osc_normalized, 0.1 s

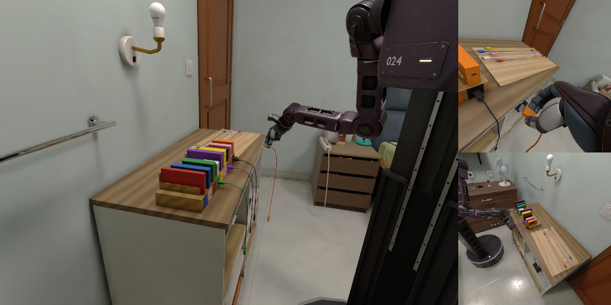R 122 -548 882, 30 -7 -95, -25 -97 -1, 11, tips 12 29 104, 19 52 105, 5 52 105, -9 36 47, -18 35 43. Base. Camera 593 372 1214, -28 -90 -34, -96 29 3

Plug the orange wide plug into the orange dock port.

[0.000, 0.000, 0.000, 0.000, 0.000, 0.000, 1.00, 0.000, 0.000, 0.000, 0.000, 0.000, 0.000, 0.000, 0.000, 0.000, 0.000, 0.000, 0.000, 0.000, 0.000, 0.000, -0.006, 0.042, 0.011]
